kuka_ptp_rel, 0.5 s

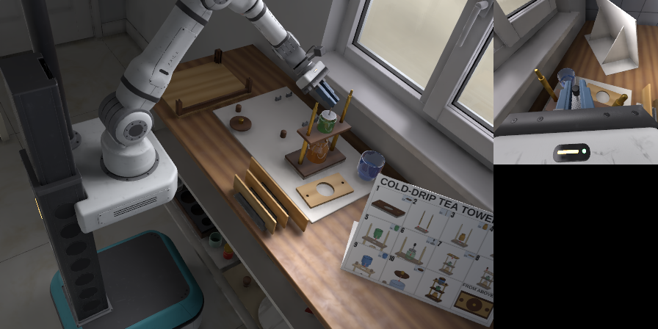R joints -3 32 104 -82 54 -52, 670 -145 1036, 37 -78 -50, -90 -43 0, 12. Torso joints 501. Base. Camera -242 -906 1884, 44 54 -71, 84 -53 11

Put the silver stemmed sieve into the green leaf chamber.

PTP_REL {A1 0.01, A2 2.46, A3 0.56, A4 -2.22, A5 -0.34, A6 3.72}
GRIP(0.0)
